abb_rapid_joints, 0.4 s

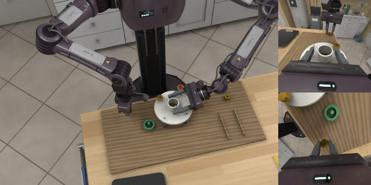R joints 105 43 -119 111 -69 4 -94, 440 -189 83, 0 0 -100, 94 -35 0, 27. L joints 81 50 -116 100 -1 32 -119, 468 4 114, 1 -94 -34, -100 -1 0, 72. Torso joints 832. Base. Camera 1159 -160 1366, -53 2 -85, 17 98 -8
T_ROB_R: MoveAbsJ [105.4,43.2,-119.2,110.8,-68.5,3.8,-94.1], vmax, fine, tool0;
T_ROB_R: g_MoveTo 26.9;
T_ROB_L: MoveAbsJ [81.4,49.7,-116.3,100.4,-0.9,32.3,-118.7], vmax, fine, tool0;
T_ROB_L: g_MoveTo 71.9;
Set_torso [831.7];
Set_base [0.0,0.0,0.0];

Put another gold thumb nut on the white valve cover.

T_ROB_R: MoveAbsJ [109.6,26.4,-119.4,100.3,-66.3,13.2,-133.5], vmax, fine, tool0;
T_ROB_R: g_MoveTo 0.0;
T_ROB_L: MoveAbsJ [80.9,49.7,-116.2,100.2,-0.5,32.7,-118.8], vmax, fine, tool0;
Set_torso [832.9];
Set_base [0.1,-0.1,0.0];
